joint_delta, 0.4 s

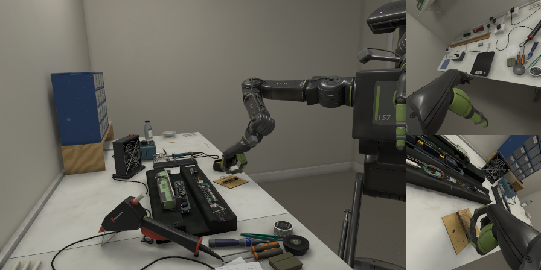R joints 60 96 -82 127 44 -91 113, 295 -511 786, -9 -5 -99, 24 -97 3, 0, tips 18 40 107, 23 49 108, 7 45 63, -10 43 56, -22 42 51. L joints 97 14 -72 93 61 -100 72, 513 -12 1015, 0 0 -100, -100 0 0, 96, tips 15 12 123, 21 -106 124, 4 -106 125, -13 -107 122, -28 -104 102. Torso joints 312. Camera 1221 -48 1167, -82 -52 -22, -53 85 -5

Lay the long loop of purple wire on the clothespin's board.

R497498497502497501506500t500503497i498499497m500499503r500499502l500499501
